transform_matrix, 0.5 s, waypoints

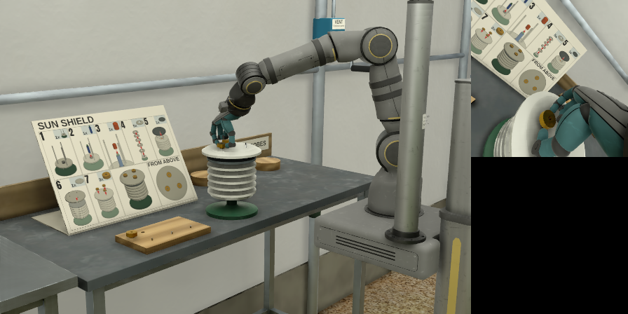R 427 250 1025, -1 0 -100, 98 -18 -1, 19, tips 13 17 90, 14 61 92, 6 36 58. Base. Camera -687 1350 1355, 68 -70 -22, -72 -70 0
matrix: 0.180 0.984 -0.008 0.427 0.984 -0.180 -0.003 0.250 -0.004 -0.007 -1.000 1.025; gripper: 0.019; thumb: 0.013 0.017 0.090; index: 0.014 0.061 0.092; middle: 0.006 0.036 0.058
base: 0.000 0.000 0.000

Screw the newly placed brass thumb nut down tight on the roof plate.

matrix: -0.678 0.735 -0.006 0.430 0.735 0.678 -0.003 0.250 0.002 -0.006 -1.000 1.025; thumb: 0.014 0.017 0.090; middle: 0.006 0.037 0.062
